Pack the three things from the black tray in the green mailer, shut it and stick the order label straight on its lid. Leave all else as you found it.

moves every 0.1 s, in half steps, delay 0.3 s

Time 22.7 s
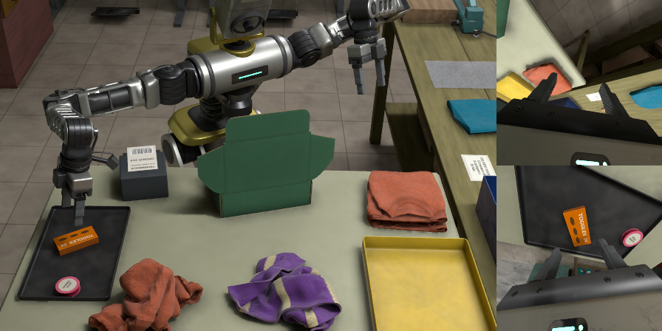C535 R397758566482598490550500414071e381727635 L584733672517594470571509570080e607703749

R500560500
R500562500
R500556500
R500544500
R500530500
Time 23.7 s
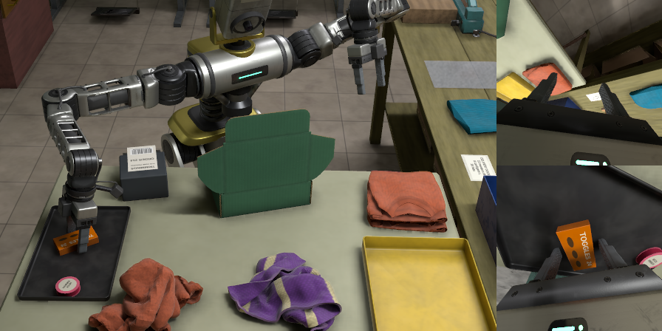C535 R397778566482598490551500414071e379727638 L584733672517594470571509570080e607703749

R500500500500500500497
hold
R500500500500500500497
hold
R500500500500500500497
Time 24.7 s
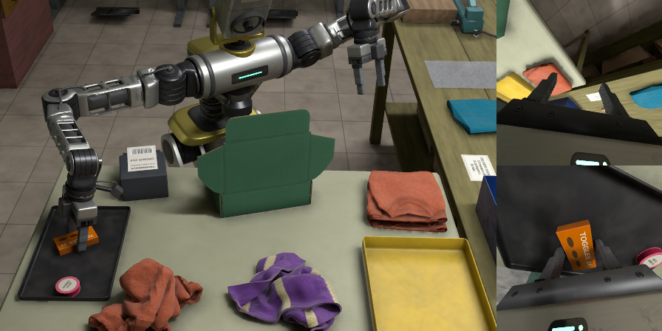C535 R397778566482598490551500414056e379727638 L584733672517594470571509570080e607703749

R500500500500500500497
hold
R500500500500500500497
hold
R500500500500500500497
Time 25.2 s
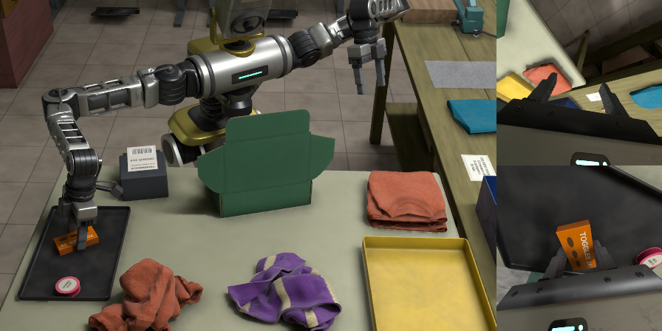C535 R397778566482598490551500414050e379727638 L584733672517594470571509570080e607703749

hold
R500500500500500500497
hold
R500500500500500500497
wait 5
R496480499
R490456498
R487428496
R490412500500498500500
R515414519500490500500
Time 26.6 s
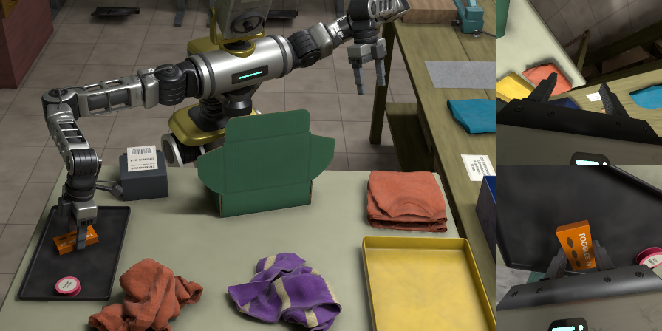C535 R396775566482598490551500414047e379727638 L584733672517594470571509570080e607703749

R544430538500480500500
R568460552500474500500
R584486558500474500500
R589500561500472500500
R591504562500472500500e498504498
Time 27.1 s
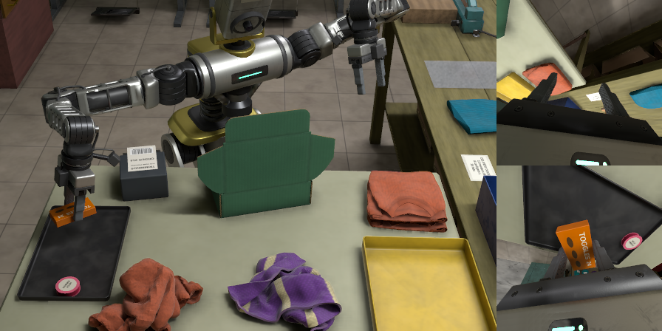C535 R401755571483598488559500419047e379727638 L584733672517594470571509570080e607703749

R591504562502472500500e506506487
R593504562502472498500
R595504560502472498500
R596502556500472498500
R599502551500470500500
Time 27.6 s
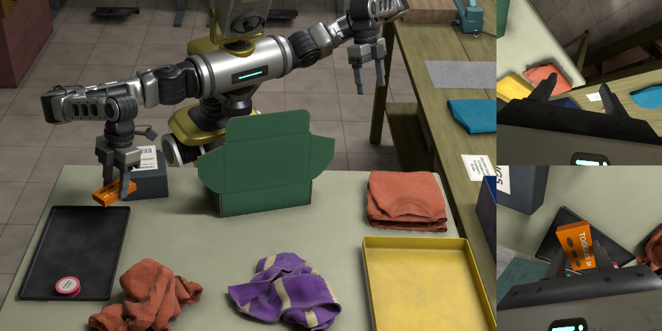C535 R422755585486598484576500435047e379727638 L584733672517594470571509570080e607703749

R602502545502470500500
R607504538502472498500
R608502532500472498500e578494422
R607502526500472498500e585486427
R608500524502472500500e588476433
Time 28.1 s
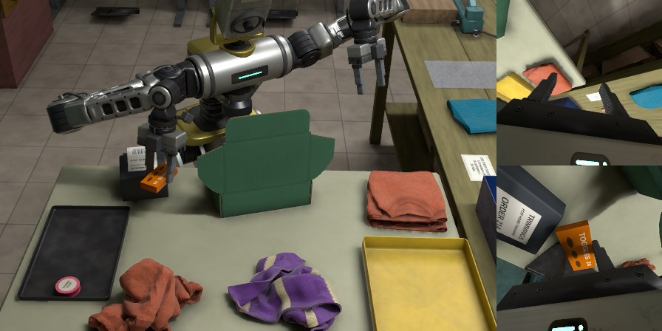C535 R448755600490598481590501457047e387727626 L584733672517594470571509570080e607703749

R610500524502472500500e592460444
R608500524500472498500e592452458
R608500524500472498500e592448469
R608500524500472498500e598460473
R608500524500470498500e603472480
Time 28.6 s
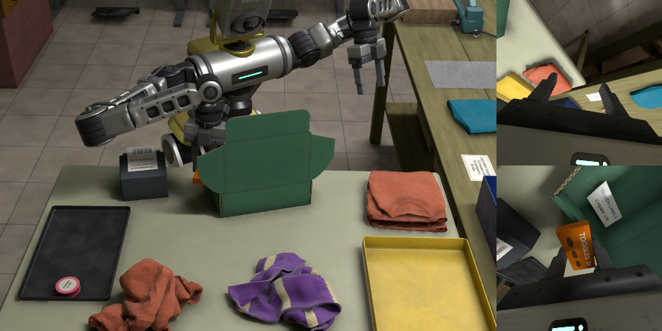C535 R477756607495598480598501482047e411722607 L584733672517594470571509570080e607703749

R606500523500470498500
R600500521498474498500
R592500519500476498500
R572500516500482500500
R549500510500488500500
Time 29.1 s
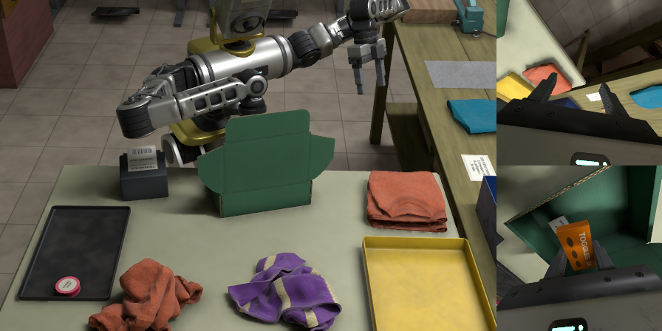C535 R505756614501598480600501509047e438712600 L584733672517594470571509570080e607703749

R523500506500494498500
hold
hold
hold
R500518500
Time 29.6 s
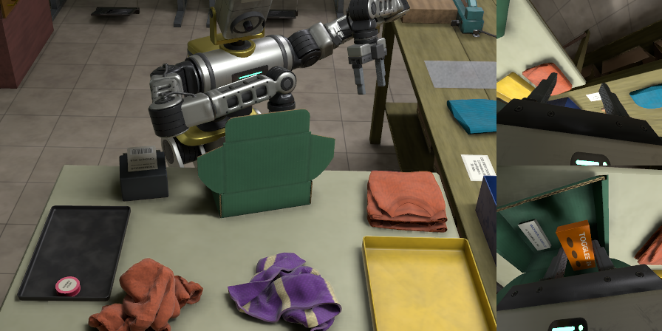C535 R522756618505598480597500523047e454712600 L584733672517594470571509570080e607703749

R500538500
R500558498
R500570500
R498566500
R500554500
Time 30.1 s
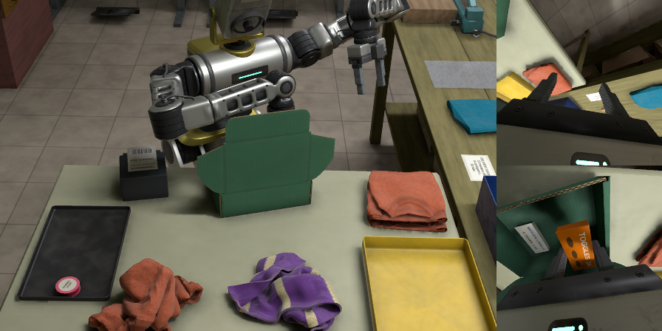C535 R522762618505598480597500523047e453716600 L584733672517594470571509570080e607703749

R500540500
R500530500500498500500
R500516500
R500504500500500500512
hold
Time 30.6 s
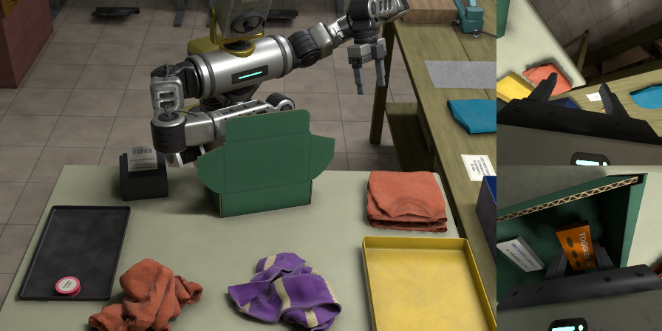C535 R522777618505598480597500523047e454723599 L584733672517594470571509570080e607703749

hold
R500500500
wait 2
R500480500
R500456500
R498428500
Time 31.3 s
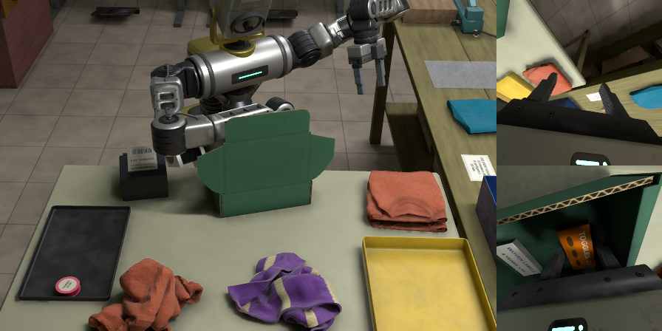C535 R522778618505598480597500524059e454723599 L584733672517594470571509570080e607703749

R490414498e489452506
R465416492498504500500e466452507
R437430486498506500509
R414458480498508502500
R403486476498510502500
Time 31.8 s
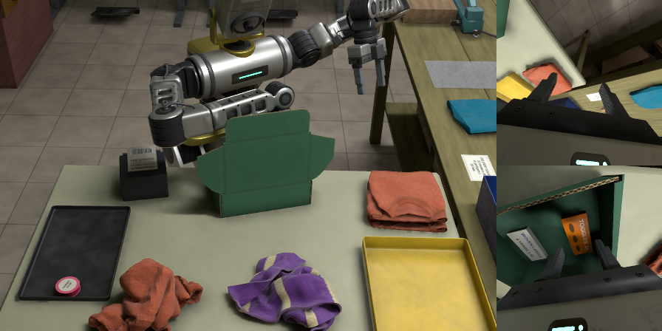C535 R520762617505598480597500523059e450713600 L584733672517594470571509570080e607703749

R397500475498510502500
R394502477498510502500
R396502477498510500500
R396502477498510500500
R394504477498510502500
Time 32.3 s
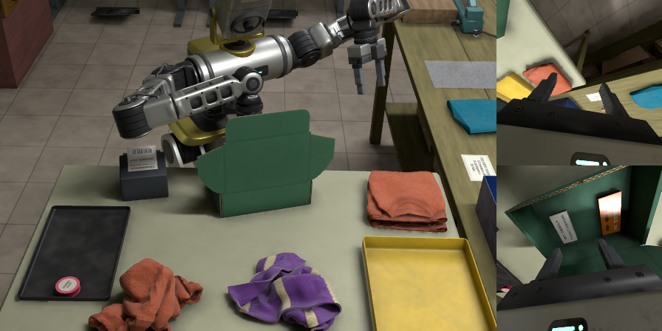C535 R496754611503597477599500515068e424715602 L584733672517594470571509570080e608703749

R395504475498510502500
R397502471498510502500
R398502467498510502500
R404502456496512501500
R410502445496512501500
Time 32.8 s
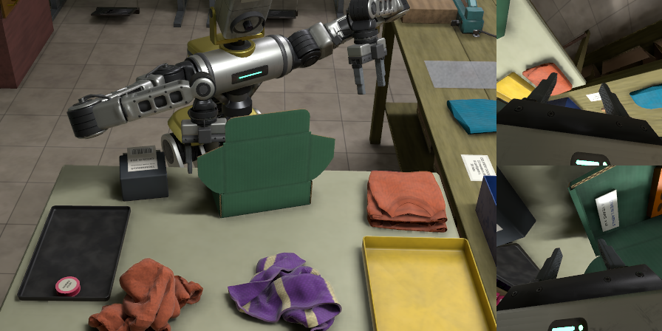C535 R468755605501597475600500506068e395722617 L584733672517594470571509570080e608703749

R418502434498510502500
R425504425498510502500
R433504416496510501500
R437502413496510501500
R440502411496510499500
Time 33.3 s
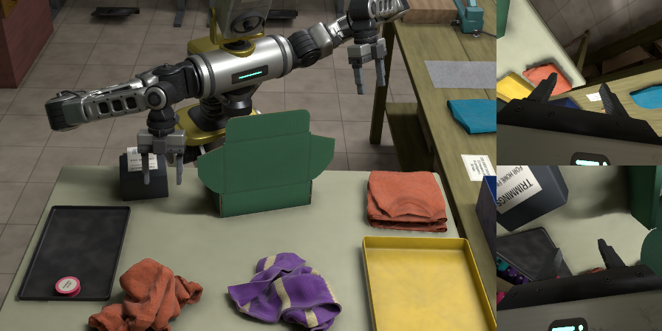C535 R443756590498596473600501497068e382728633 L584733672517594470571509570080e608703749

R440502411496510499500
R440502409496510501500
R442502409496510501500
R442502409496510501500
R442502409496510501500
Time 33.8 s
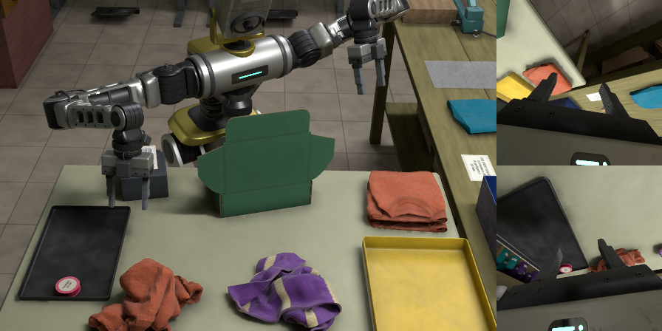C535 R428757570496596471599500488068e381728634 L584733672517594470571509570080e607703749

R444502410496510499500
R444502412496510499500e533486459 Le500500502
R447502414496510501500
R452498421494510501500
R465502440
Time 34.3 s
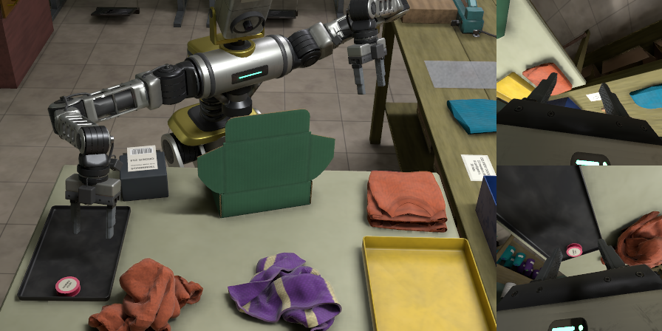C535 R411757546493595469598500479068e387727625 L584733672517594470571509570080e607703749

R477500458498504500500
R491498478
hold
R502498498498500502500
hold
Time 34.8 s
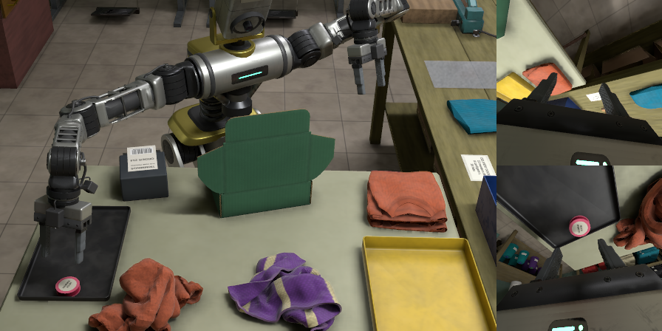C535 R399758528491594468596500472068e397724616 L584733672517594470571509570080e607702749

hold
R503514496500496500509
R503530494500490500500
R503550496500484500500
R505562497500482500500
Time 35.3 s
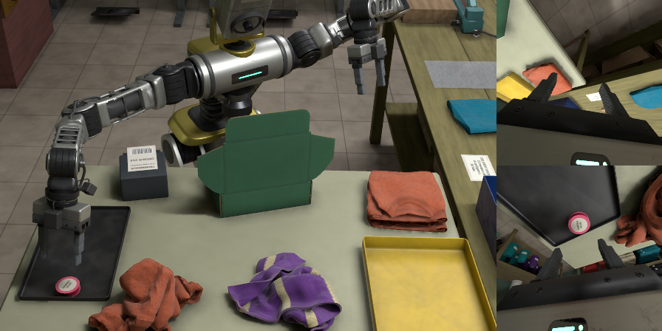C535 R399758527490594467596500472068e398724615 L584733672517594470571509570080e607702749

R502564498500488500500
R502558498
R500546500
R500532500
R500516500
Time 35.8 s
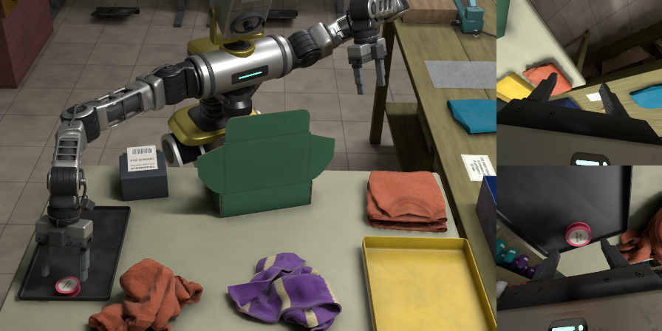C535 R400772526494594466599500484077e396728616 L584733672517594470571509570080e607702749

R500506500
hold
R500500500500500500497
hold
hold
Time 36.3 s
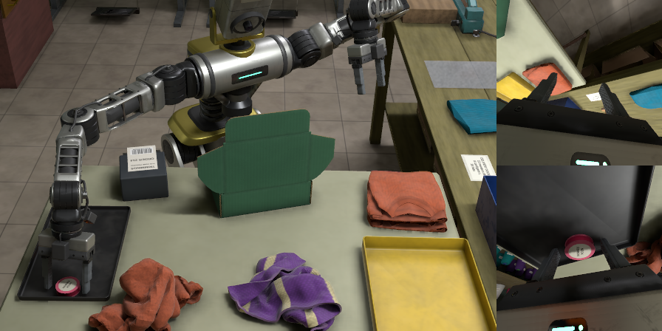C535 R400778526494594466599500484077e396729617 L584733672517594470571509570080e607702749

R500500500500500500497
hold
R500500500500500500497
hold
R500500500500500500497
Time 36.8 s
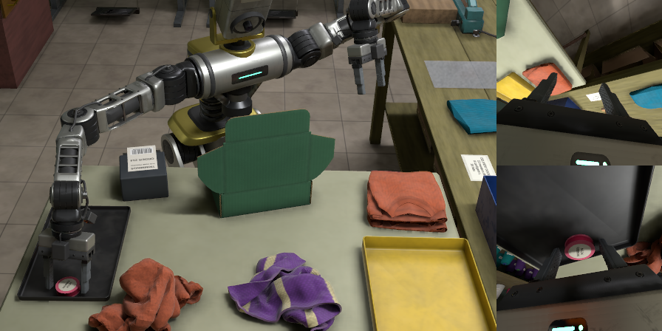C535 R400778526494594466599500484071e396729617 L584733672517594470571509570080e607702749

hold
R500500500500500500497
hold
R500500500500500500497
hold
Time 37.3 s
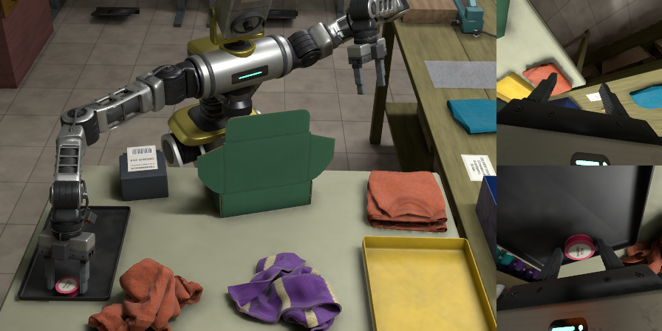C535 R400778526494594466599500484062e396729617 L584733672517594470571509570080e607702749

R500500500500500500497
hold
R500500500500500500497
hold
R500500500500500500497
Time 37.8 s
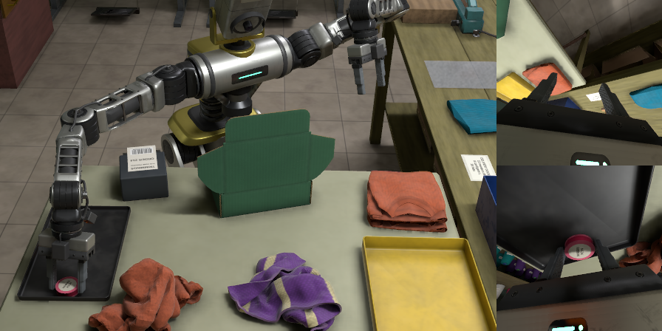C535 R400778526494594466599500484056e396729617 L584733672517594470571509570080e607702749

hold
R500500500500500500497
hold
R500500500500500500497
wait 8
R500478500
R500454500
R502428502
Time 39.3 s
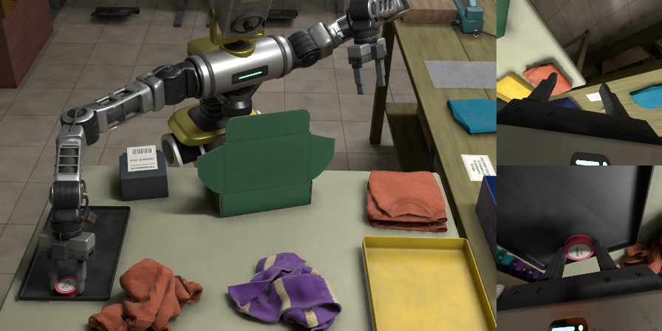C535 R400778526494594466599500484051e396729617 L584733672517594470571509570080e607702749

R505414509500502500500
R519416530500508500500
R536430553500514500500
R547458573500520500500
R555484584500524500500
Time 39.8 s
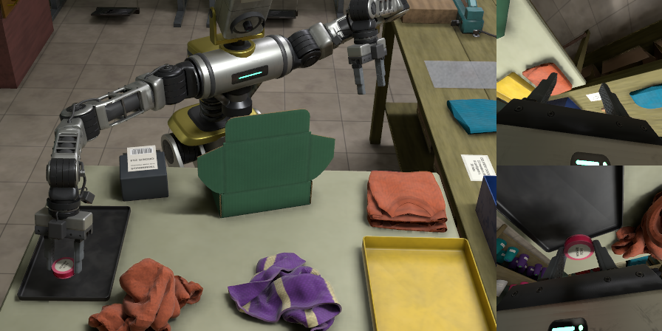C535 R401762528494594466598500482051e396726616 L584733672517594470571509570080e607702749

R560498589502524500500
R560504589502524498500
R560504591502524498500
R560504591502524498500
R562504591502524498500
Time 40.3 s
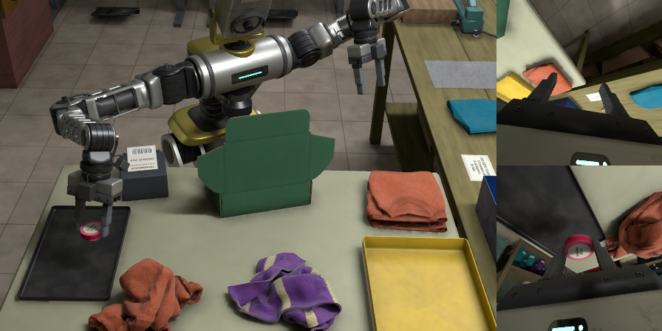C535 R415754548487594468593500464051e388726624 L584733672517594470571509570080e607702749

R560504591502524500500
R560504591502524500500
R560504589502524498500
R552506579502520498500
R544504566502516500500
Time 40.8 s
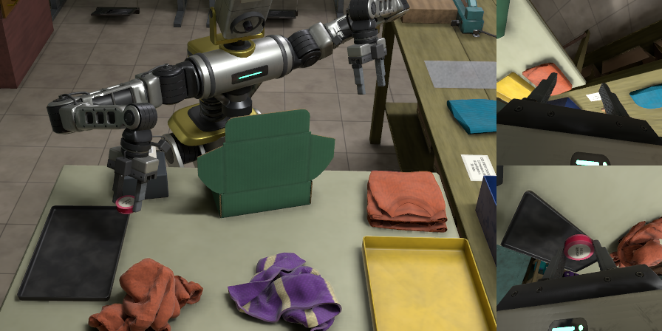C535 R430754572480594471583500444051e385727628 L584733672517594470571509570080e607702749

R541504559502516498500e515480482 Le500500500
R550504567502518498500e524462480
R560500579500522498500e535454469
R570500578502524500500e554448456
R579502572502526500500e576440448
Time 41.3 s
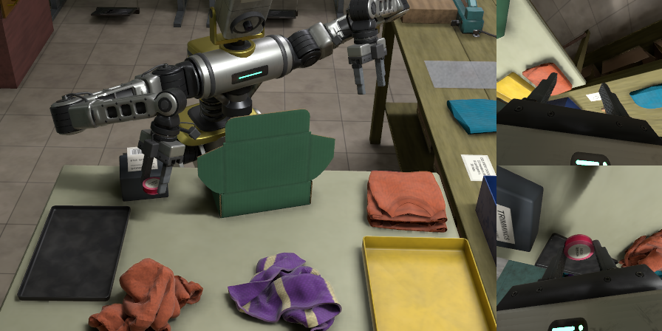C535 R443755591476594475572500431051e389725624 L584733672517594470571509570080e607702749

R592502560502526498500e593422452
R600502545502526498500e606418459
R604502531500526498500e615432464
R608502524500524498500e621452469
R610502520502524498500e619466477
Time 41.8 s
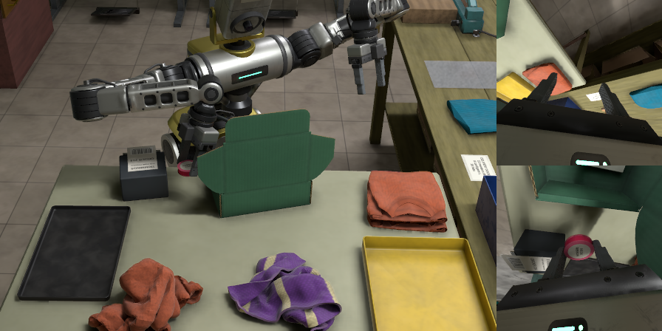C535 R463755610471594481555500416051e405709613 L584733672517594470571509570080e607702749

R610502520502524498500e618476487
R604502519500522498500
R596502518500520498500
R577502513501516496500
R555502509501510496500
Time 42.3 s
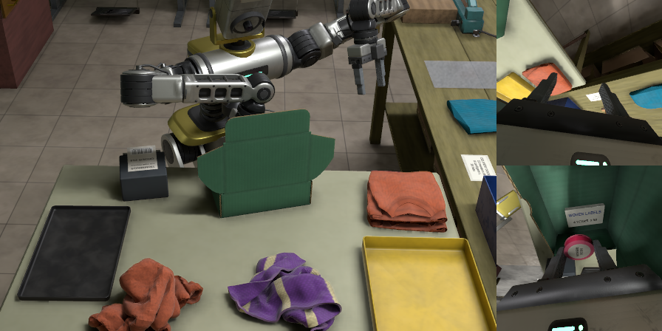C535 R491756616467593488534500406051e437696606 L584733672517594470571509570080e607702749

R530500505500504498500
R512500502
R502500500
hold
R500502500
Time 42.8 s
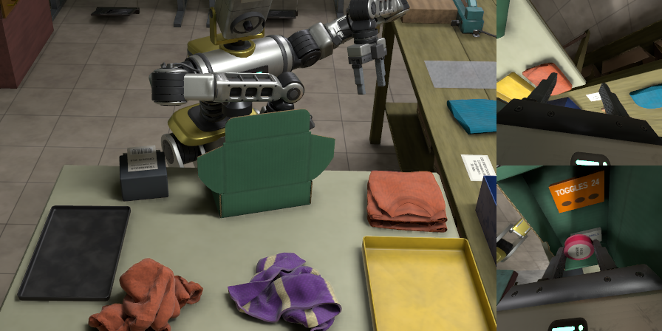C535 R506756618466594492524500403051e455695607 L584733672517594470571509570080e607702749

R500516500
R500534500
R500554500
R500570500e512526490
R500570500e512526490
R500558500e510524491
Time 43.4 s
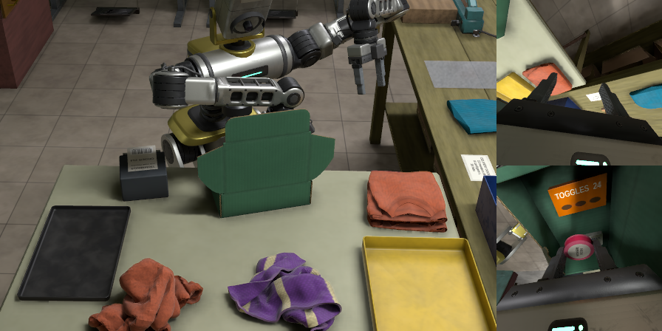C535 R506761618467594492524500403051e455697606 L584733672517594470571509570080e607702749

R500544500
R500532500
R500518500
R500506500500500500512
hold
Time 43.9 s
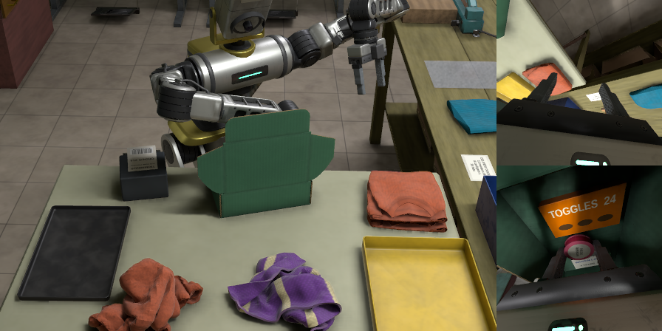C535 R506776618467594492524500403051e458703604 L584733672517594470571509570080e607703749

hold
hold
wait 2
R500482500 L492500497503496509460
R500460500 L483500491505492517460
R500434500 L472498485510488526462
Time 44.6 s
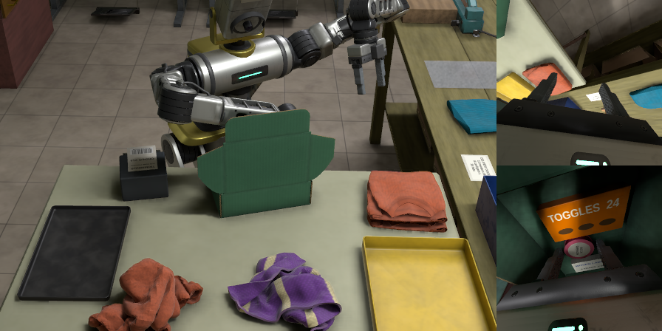C535 R506778618467594492524500403063e459705603 L584733672517594470571509570080e607702749

R500416500 L464498482513484534500
R500406498497500495500 L459498479514480539500
R503402496491500490500e474448522 L457496477513480543500
R505400493483496481500 L455494476513480543500
R510398489476494474497 L455494476513480543500
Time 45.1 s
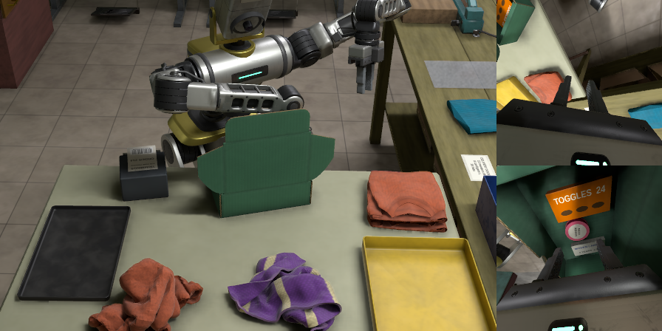C535 R506762618467594491524499403063e456699605 L578732668499598479560518578030e607699744

R510400487469494469500 L455494476515478543500
R510402486467494466497 L456494474515478543500
R510408487469494467500 L456492474513480543500e501502480
R510420487470494471497 L458492475513480543500e503504482
R510438491477494478500 L461490475512482538500e505508485
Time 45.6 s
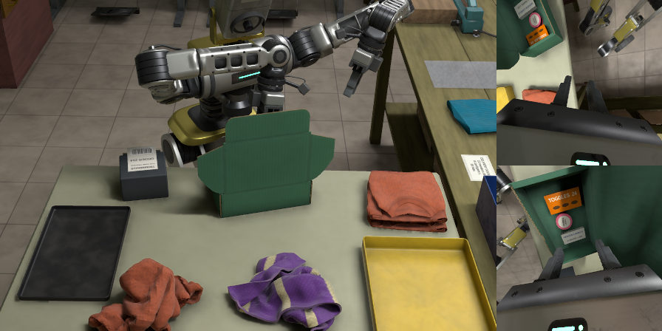C535 R509733616493594468525470408057e443684613 L565731661460591488531526592030e608698734

R507458495485496483497 L467492478511484534500e506512487
R503478496 L474494484510488528500e504510490
R500492498498500498497 L482496489507492519500
L491498494503494509500
R500502500500500500497 L498500498500498502500
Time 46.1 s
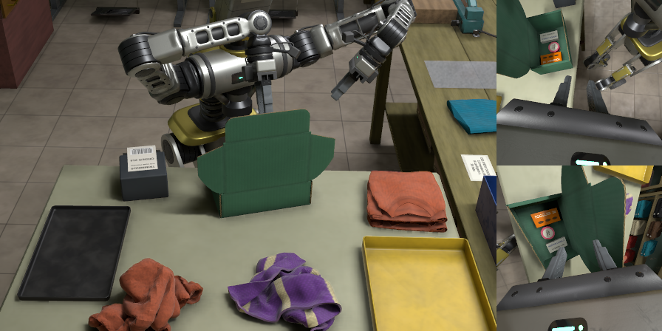C535 R510718614512587452521450416051e437680617 L555728655435575489509522597030e609699731

hold
R500502500500500500497 L500500500
R500500500
R500500500500500500497
hold
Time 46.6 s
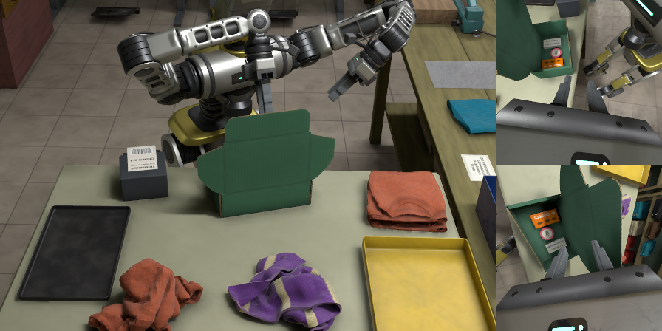C535 R511718614512587452520450416042e436680617 L554728654431571488505521598030e609700730

R500500500500500500497 L500500502
hold
R500500500500500500497
hold
R500500500500500500497
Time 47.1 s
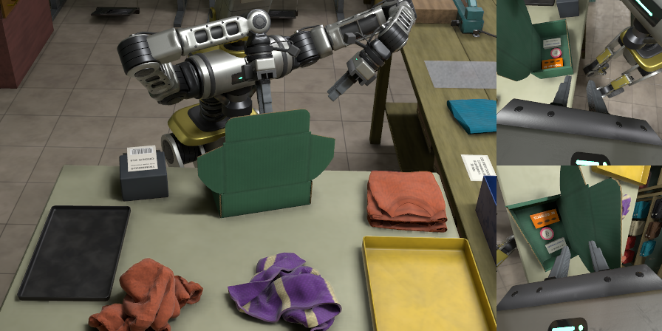C535 R511718614512587452520450416036e436680617 L554728655431571488505521598030e609700730

hold
R500500500500500500497
hold
R500500500500500500497 B497500495
B488500481
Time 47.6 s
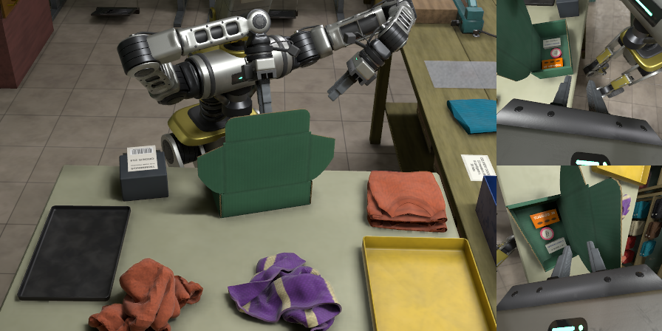C535 R511718614512587452520450416027e436680617 L554728655431572488505521598030e609700730

R498500502500500500497 L498500500 B477501463
R496498501 B467502447
R498498502500500500497 B462502438
L498500500 B460502436
R498500500500500500497 B463502440
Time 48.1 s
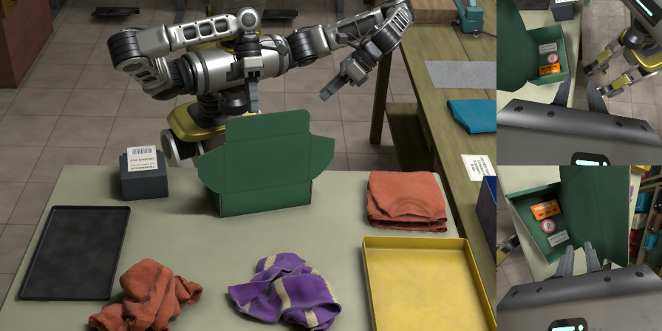C535 R500718618508587451514450414021e429680624 L546728655430571494512521597030e608700728

R500500500 B469502450
R502500498500500500497 B479501465
L502500498 B490500483
R502502498500500500497 L504500499
R502502498
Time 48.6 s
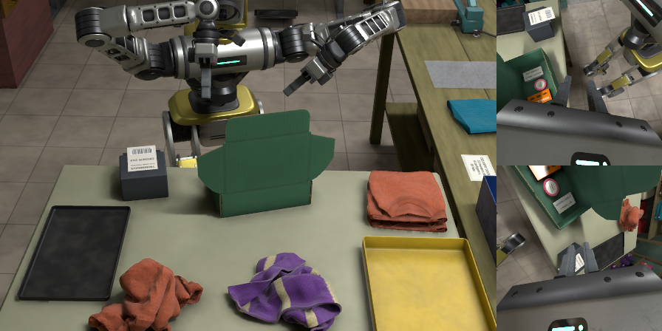C535 R470718636497587450495450414012e401681660 L524728662431572509534521592030e599700717

R502500500500500502497
hold
R500500500
hold
hold
